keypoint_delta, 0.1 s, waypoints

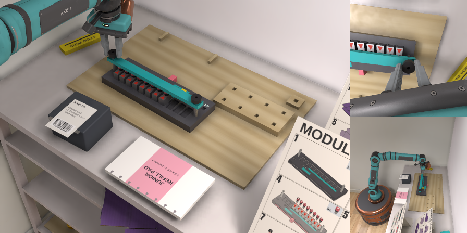R -181 895 1144, 0 100 0, -95 0 31, 27. Camera 1820, -1 71 70, 100 1 0

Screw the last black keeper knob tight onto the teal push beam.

R500500500481499481517499519
